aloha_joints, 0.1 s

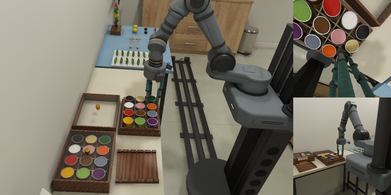R joints 12 -9 26 131 -7 27 -89, 495 -52 60, 0 0 -100, 98 -19 0, 43. Torso joints 733. Base. Camera 564 937 802, -4 -80 -60, -100 -1 7
[0.213, -0.151, 0.447, 2.280, -0.130, 0.479, -1.553, 0.34, 0.733, 0.000, 0.000, 0.000]

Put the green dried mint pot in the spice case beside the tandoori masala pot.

[0.213, -0.150, 0.465, 2.288, -0.121, 0.445, -1.543, 0.31, 0.733, 0.000, 0.000, 0.000]
